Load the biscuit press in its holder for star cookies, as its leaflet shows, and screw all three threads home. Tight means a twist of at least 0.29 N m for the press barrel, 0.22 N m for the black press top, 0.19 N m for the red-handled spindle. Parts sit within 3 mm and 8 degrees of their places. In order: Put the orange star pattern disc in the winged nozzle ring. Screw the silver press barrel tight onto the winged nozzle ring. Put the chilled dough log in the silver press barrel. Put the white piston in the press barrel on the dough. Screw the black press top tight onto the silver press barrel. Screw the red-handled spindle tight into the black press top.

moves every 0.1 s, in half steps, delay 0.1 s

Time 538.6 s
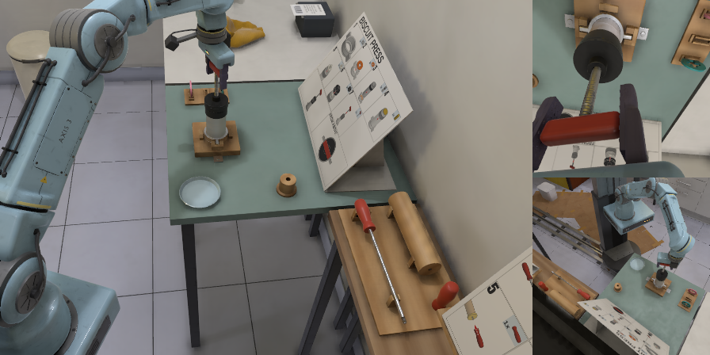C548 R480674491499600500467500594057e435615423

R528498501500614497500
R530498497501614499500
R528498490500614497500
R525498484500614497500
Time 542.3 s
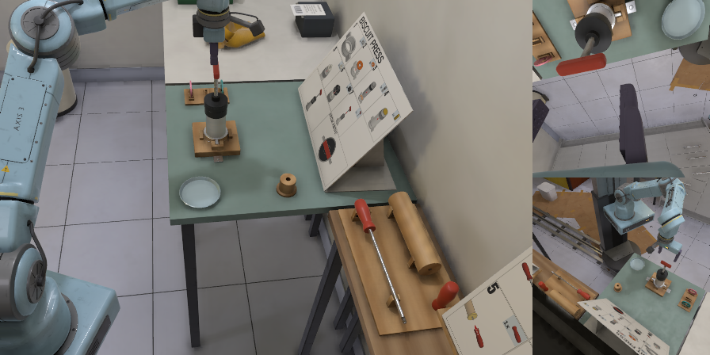C548 R481652471500600500512500401072e415617428

R473472452
R481484464
R490492481
hold
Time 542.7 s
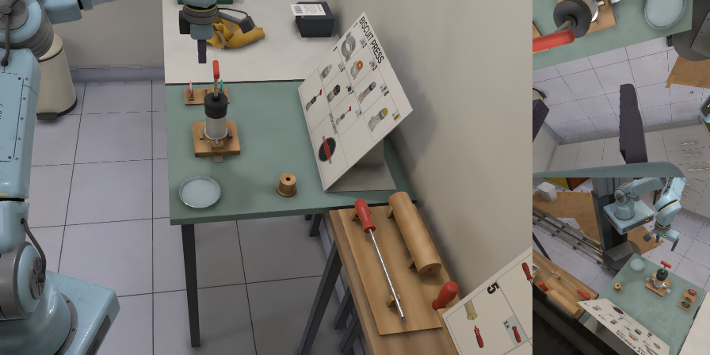C548 R476647463500600500512500401072e407609422

hold
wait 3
R500502500
hold
hold
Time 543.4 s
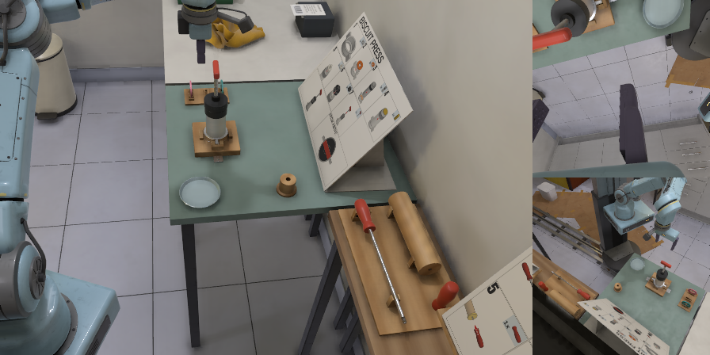C548 R476647462500600500512500401072e407608422

hold
hold
hold
hold
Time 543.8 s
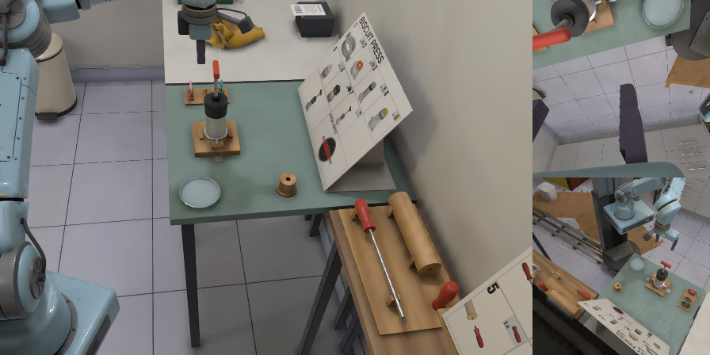C548 R476647462500600500512500401072e407608422

hold
hold
hold
hold
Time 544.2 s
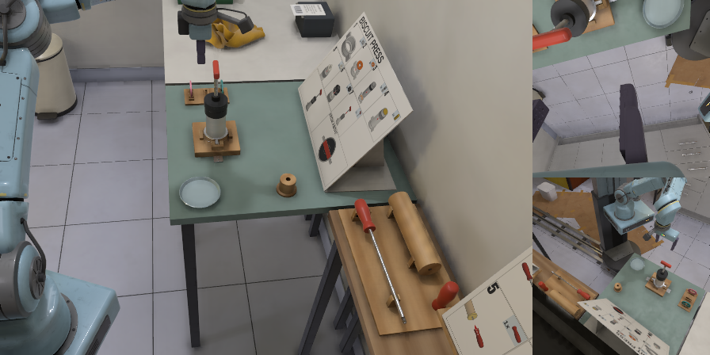C548 R476647462500600500512500401072e407608422

done
